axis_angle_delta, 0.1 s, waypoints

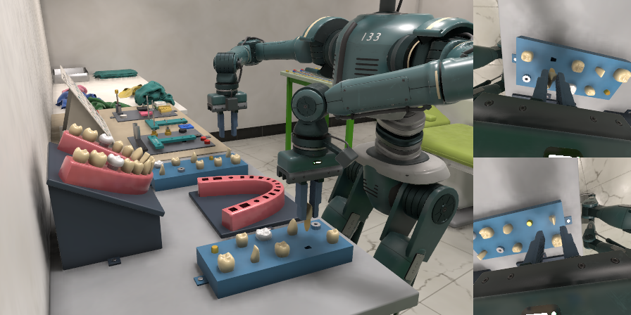R 358 -273 117, 0 0 -100, -100 -1 0, 28. L 410 274 109, 1 0 -100, 100 -1 1, 15. Base. Camera 799 886 469, -35 -88 -33, -92 38 -2

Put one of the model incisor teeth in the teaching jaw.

right position: 0.0 0.0 0.0; rotation: 0.43 0.62 0.66 0.5
left position: -2.9 -9.6 2.0; rotation: 0.06 0.24 0.97 1.0; gripper: 1.0
base: 0.1 0.0 0.0
